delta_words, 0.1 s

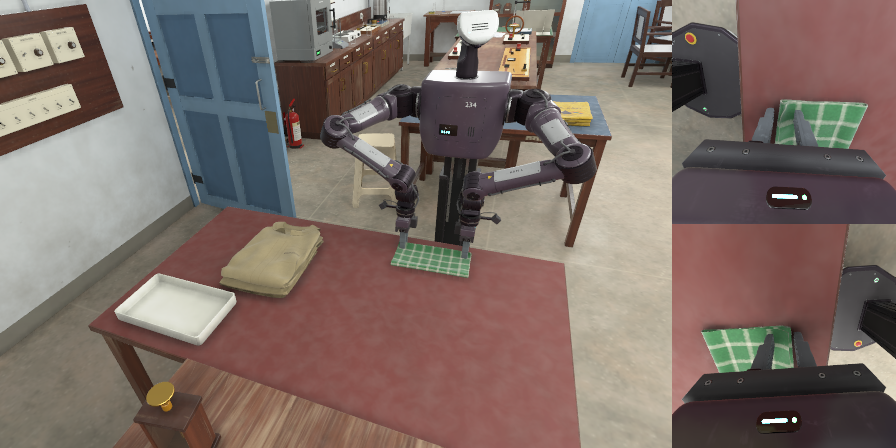R 194 917 1232, -4 99 -11, 35 12 93, 28. L 406 917 1153, -4 99 -11, -35 -12 -93, 29. Base. Camera 932, -4 55 83, 100 7 0

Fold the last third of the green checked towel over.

R left 1 near 2 tipnear 1 close 3 L left 1 down 1 near 3 tipnear 1 close 3 B500500500
